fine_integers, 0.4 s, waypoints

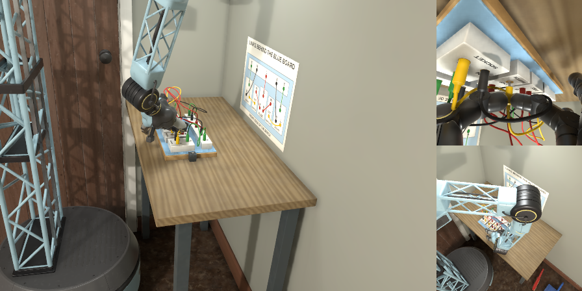R 424 -137 72, 42 61 -68, -83 55 -2, 3, tips 0 -14 159, 30 94 176, 0 12 162, -30 94 176. Camera 265 -1342 616, 24 86 -44, 97 -23 8
42385,-13688,7197,-11273,20777,4720,254,0,-1411,15928,3034,9434,17586,0,1173,16155,-3034,9432,17587

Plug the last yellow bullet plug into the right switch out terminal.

42391,-13689,7269,-11268,20796,4731,0,0,90,14928,3034,9376,17589,0,-1127,14555,-3034,9374,17590
